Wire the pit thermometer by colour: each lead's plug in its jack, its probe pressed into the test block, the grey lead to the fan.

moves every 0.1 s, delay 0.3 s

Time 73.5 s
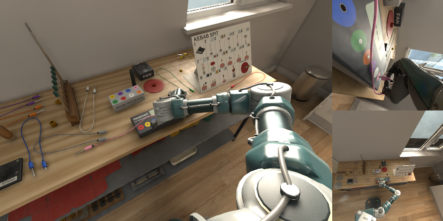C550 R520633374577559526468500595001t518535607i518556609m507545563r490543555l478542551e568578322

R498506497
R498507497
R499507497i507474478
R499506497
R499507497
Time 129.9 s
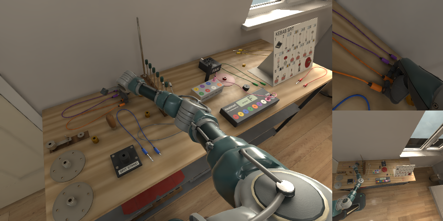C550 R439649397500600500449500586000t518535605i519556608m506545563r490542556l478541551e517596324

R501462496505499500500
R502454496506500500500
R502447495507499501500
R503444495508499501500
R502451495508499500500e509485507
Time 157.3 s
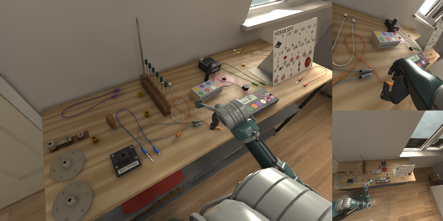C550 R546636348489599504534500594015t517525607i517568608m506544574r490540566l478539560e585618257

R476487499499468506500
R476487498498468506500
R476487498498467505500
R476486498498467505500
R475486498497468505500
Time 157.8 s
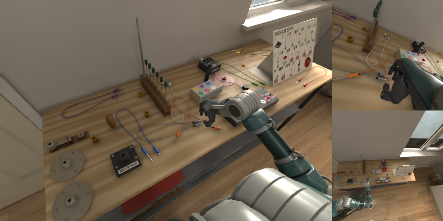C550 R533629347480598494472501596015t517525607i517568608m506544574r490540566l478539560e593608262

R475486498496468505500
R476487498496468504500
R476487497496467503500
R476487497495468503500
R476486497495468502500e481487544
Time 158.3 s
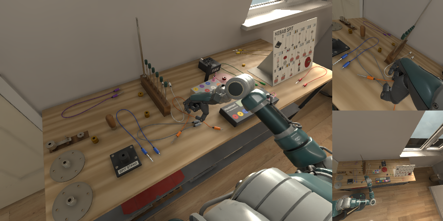C550 R522622346480596479429500570015t517525607i517568608m506544574r490540566l478539560e596600275

R476486497495468502500e472497543
R476486496495468502500e463504542
R476486496494468501500
R475486496494468500500e453502540
R475486496495467500500e456491539
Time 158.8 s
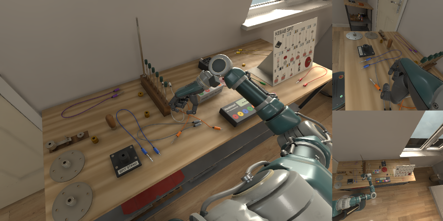C550 R511616344493593463402501521015t517525607i517568608m506544574r490540566l478539560e589592296

R475486496495468499500e459482537
R477486496495469498500e461479533
R479487496496472498500e462480528
R484490497497478499500e469486519
R491494497499489499500e482493510
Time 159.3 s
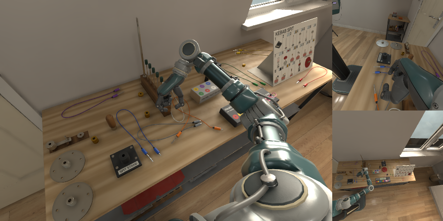C550 R498609343519588457409501460015t517525607i517568608m506544574r490540566l478539560e564589320

hold
R501500498500500500500
hold
R499500499
R498499499
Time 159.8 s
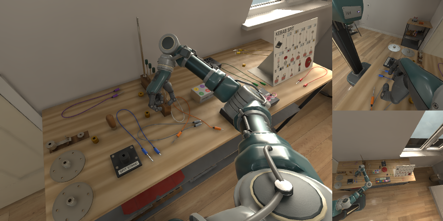C550 R495606342529587460419501442015t517525607i517568608m506544574r490540566l478539560e556585325

R495497498500495499500e495489506
R492494497499489499500e490478511
R491493498499488499500e488476512
R493495498499491500500e491483508
Re496491504
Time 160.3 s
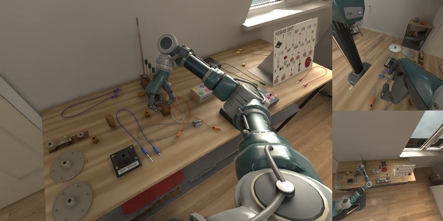C550 R493605342532586461423501436015t517525607i517568608m506544574r490540566l478539560e554581327

hold
hold
R499499498500500499500
R499499498
hold
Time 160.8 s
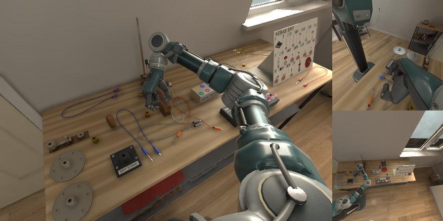C550 R492604342535586463428500430015t517525607i517568608m506544574r490540566l478539560e553576329

B500498500
B498492498
B496483495
B493472492
B491463490
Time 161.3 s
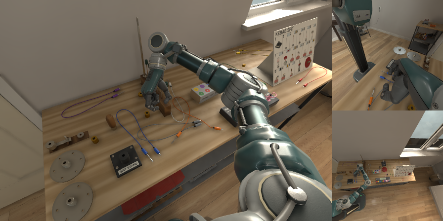C550 R492604342536586463428501430015t517525607i517568608m506544574r490540566l478539560e552576329

B489456489
B488452488
B488449487
B488448487
B488450487
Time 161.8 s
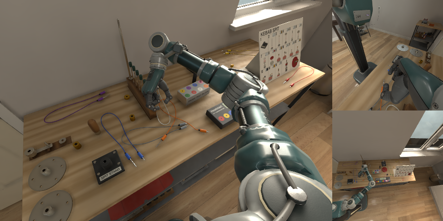C550 R492604342536586463428500430015t517525607i517568608m506544574r490540566l478539560e550576328

B488454488
B490460489
B492467491
B495476494
B497486497
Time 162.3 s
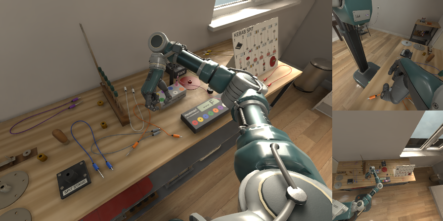C550 R492604342536586463428500430015t517525607i517568608m506544574r490540566l478539560e549576328

hold
hold
hold
hold
hold
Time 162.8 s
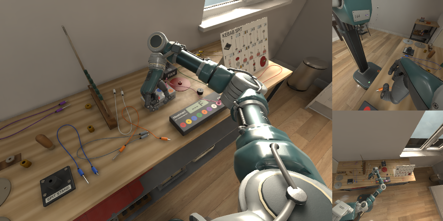C550 R491604342536586463428500430015t517525607i517568608m506544574r490540566l478539560e552576329

hold
hold
hold
R500503498
R500508498500499500500e501498500
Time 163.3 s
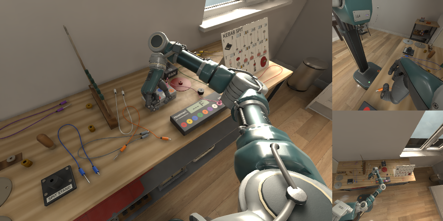C550 R492604342536586463428500430015t517525607i517568608m506544574r490540566l478539560e552576329

R500515498500498500500e500497501
R500521499500498500500e501495501
R500530499500498500500e499501500
R500537499500497501500e497507499
R500543498500496500500e493513498
R500545499501496500500
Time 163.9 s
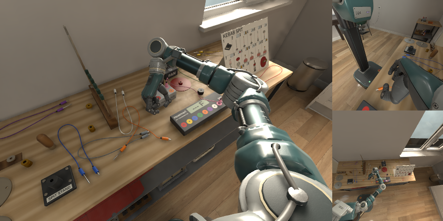C550 R492610342537585464430500429015t517525607i517568608m506544574r490540566l478539560e553575329

R500542498501497500500
R500536498501498500500
R500528498500498500500
R500521499
R500513499
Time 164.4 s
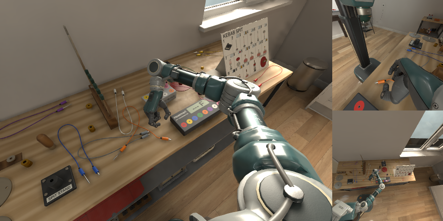C550 R492630342539586466434500425015t517525607i517568608m506544574r490540566l478539560e550581328

R500507499
R499503499
hold
hold
hold
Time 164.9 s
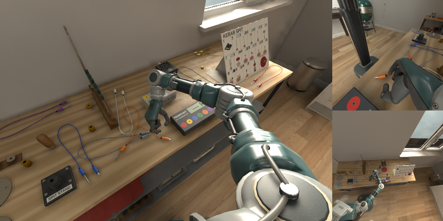C550 R492640342539585466435500424015t517525607i517568608m506544574r490540566l478539560e547585327

R501499496501495500500
R501500492501489500500
R501502486500481500500e491495504
R502504483500475500500e488488507
R503506483500475500500e488486507
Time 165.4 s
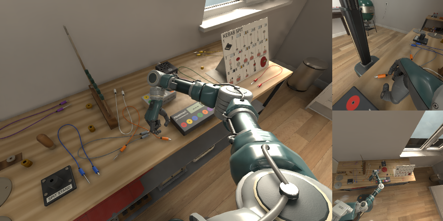C550 R492641341541586468438500421015t517525607i517568608m506544574r490540566l478539560e547586327

R502507486500479500500e489493504
R501508491500488500500
R501507495500494500500
hold
hold
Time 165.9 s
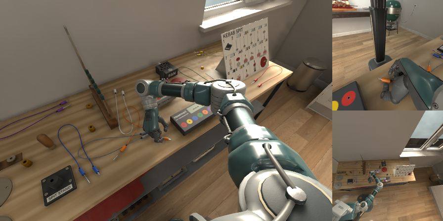C550 R494644335549586486473500404015t517525607i517568608m506544574r490540566l478539560e542582330

R499499499
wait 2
R500500499
R500502499
R500504499
R499505499
R499505499
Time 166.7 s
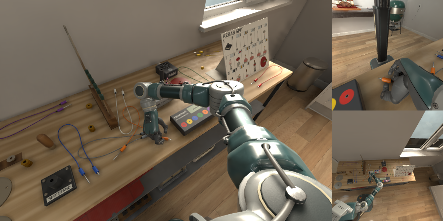C550 R494645335550586487474500403015t517525607i517568608m506544574r490540566l478539560e542582330

R500505499
R500506499
R500506499
R500506499
R500505499
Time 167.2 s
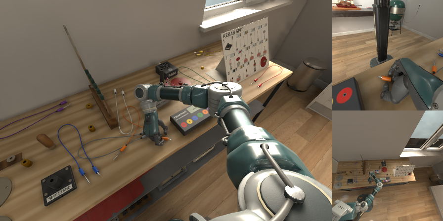C550 R494648335550586487474500403015t517525607i517568608m506544574r490540566l478539560e541583329

R500499499
hold
hold
hold
hold
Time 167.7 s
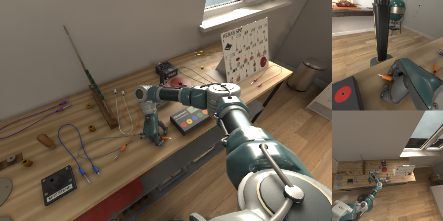C550 R494649335550586487474500403015t517525606i517568608m506544574r490540566l478539560e540584329

hold
R500500498500501500500
hold
hold
hold
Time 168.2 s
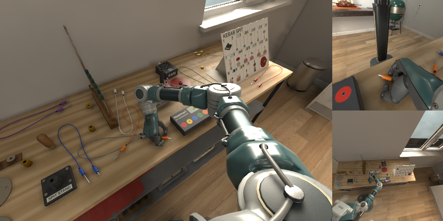C550 R494649335550586487474500403015t517525607i517568608m506544574r490540566l478539560e540584329

Rt500501500
Rt500503500i500497500
Rt500505500i500495500
R500501499
Rt500503500i500495500
R500500499i501495500
Rt500502500
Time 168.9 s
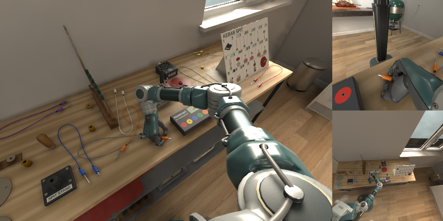C550 R494649335549586486473500404011t517528607i517565608m506544574r490540566l478539560e541584329

Rt500502500i501495500
Rt500503500i500495500
Rt500504500i500495500
Rt500502499i500498499
R500501499t501508496i502492496m500500498r500500498l501500498
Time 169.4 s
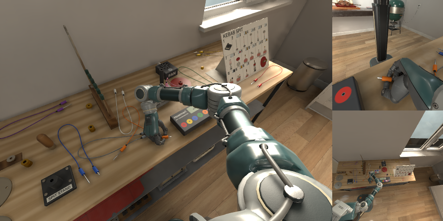C550 R494649335549586486473500404004t518532606i519559608m506544574r490540566l478539560e541584329

Rt501514492i503487492m500500497r500500497
Rt501512494i502489494m500500497l501500497
Rt501512494i502488494m500500497r500500497
Rt501514493i503487493m500500497r500500497l501500497
Rt502515492i503486492m500500497
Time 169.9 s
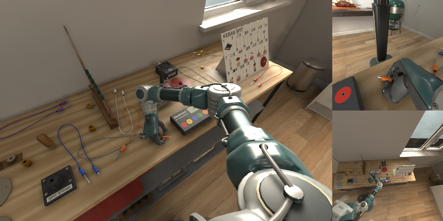C550 R494650335549586486473500404001t518534606i519556607m507544572r490540564l479539558e540584329

Rt501513493i502487492m500500497r500500497l500500498
Rt501515492i503486492m500500497l500500498
Rm500500497r499500497l500500498
Rm500500497l500501498
R499498499r499501498l500501498
R499496499
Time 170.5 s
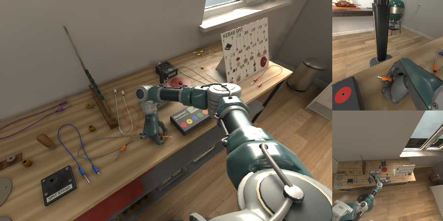C550 R494650335549586486473500404001t518534606i519556607m507544567r491540560l479539554e540584329

R499491499501501500500t501513493i502487493m500501499r500501499l500501499
R499485500501504501500t501508496i502491496m500501499r500501499l500501499
R499477501502508502500t501506497i501493497
R497471503504513504500i499493496r500501499l500501499
R496466505507519505500r500502499
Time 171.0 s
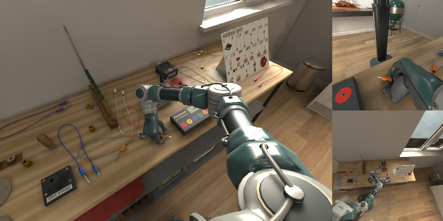C550 R494648335549586486473500404001t518534606i519556608m507544564r490541557l478541552e541584329

R495463507509524506500
R495462508511528506500
R494461509512530506500e537478493
R494461509513530505500
R494461509513530503500
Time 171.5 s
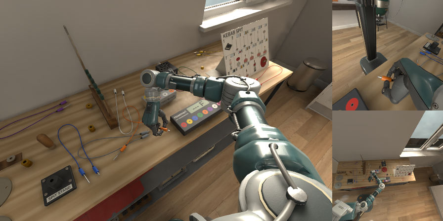C550 R492634337539590483449506414002t518534606i518556608m507545563r490543556l478542551e552578329

R494461509514529502500
R495459510514529501500
R496456511515529499500
R498452513515529498500
R499454513514526498500t500508496
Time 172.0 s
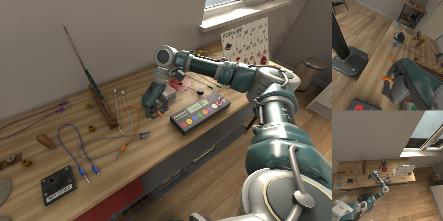C550 R488615343525596488413517454002t518534606i518556608m507545563r490543556l478542550e568567325

R500461510511520498500t500509495i502491494e504481499
R501468508509516497500t500511494i502489493e501485500
R501470508509514497500t500507497i501493496
R501471508509514497500
R501471508508514496500
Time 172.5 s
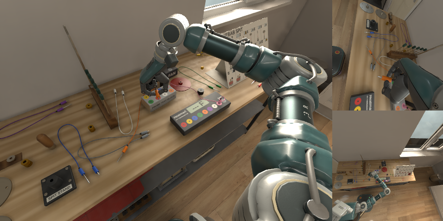C550 R488592350525597501403525504001t518534606i519556608m507545563r490543556l478542550e573556322

R502471508508513496500
R502471509508513495500
R506471511509515494500
R512471516511519493500
R522479520513520492500
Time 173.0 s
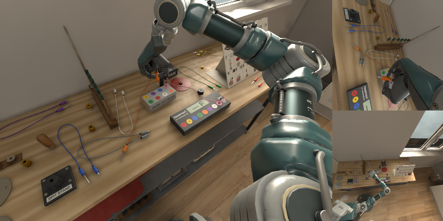C550 R489579355531595507408528528002t518534607i519556608m507545563r490543556l478542550e571552324

R531492523513519491500e508492495
R534505521512516491500t501509495i502492495
R531511517510512493500t501508496i501493496
R526515512508508495500i502492496
R524516511507506496500t501507497i501493497
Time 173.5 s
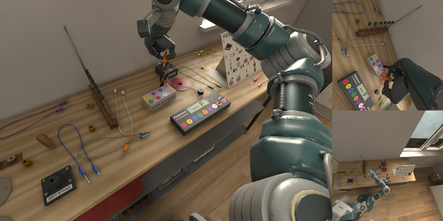C550 R500568365547587513428530563002t518534607i519556608m507545563r490543556l478542550e570546324

R523517509507506496500
R523518508507506496500
R522520507507505496500
R522521506507505496500
R520522505507505496500
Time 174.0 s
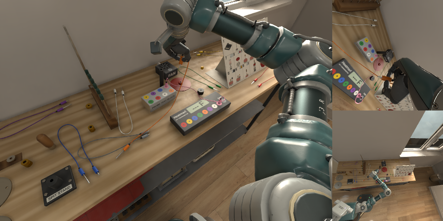C550 R512574372555582516439526575002t518534607i519556608m507545563r490543556l478542550e576549320

R519524503507504496500
R518525502507504497500
R518526501507504497500
R518526500507503497500
R517526497507503496500
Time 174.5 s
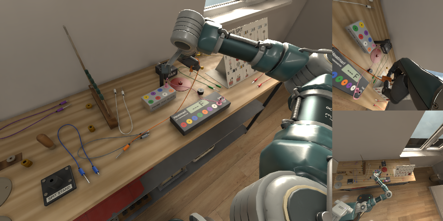C550 R524587375563575521448520583002t518534607i518556608m507545563r490543556l478542550e584554315

R517526494508503497500
R516525493508503497500
R518529491508503496500
R522535487510503495500
R522538483510503495500
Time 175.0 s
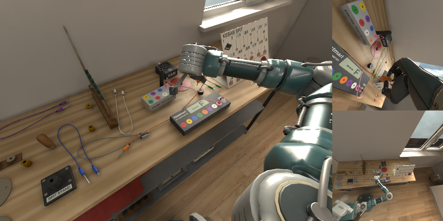C550 R532599375567569525454513588002t518534607i518556608m507545563r490543556l478542550e588557310

R519536481508503496500
R513532485506502498500t501508496i502492496
R509529491503501499500t500507496i501493496
R505525497t500508496i501492496
R503521500t500507497i501493496
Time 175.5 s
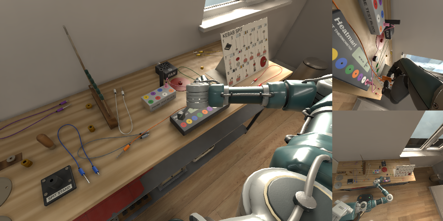C550 R542615369573560531459502591002t518534607i518556608m507545563r490543556l478542550e592560306

R501516500
R501511499e497500503
R500505499
R500501500501500500500
R500500499
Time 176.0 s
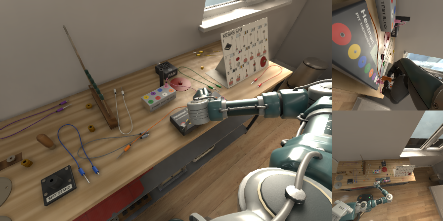C550 R545628368574559532460501592002t518534607i519556608m507545563r490543556l478542550e592563306

hold
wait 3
R499500499
R499501500
R499503501
R498504501
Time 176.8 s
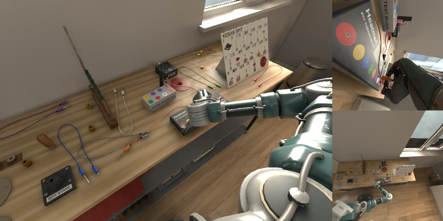C550 R546629368574559533460500592002t518534607i519556608m507545563r490543556l478542550e591563307

R498504501
R498502500
R499502499
R499502499
R500502499
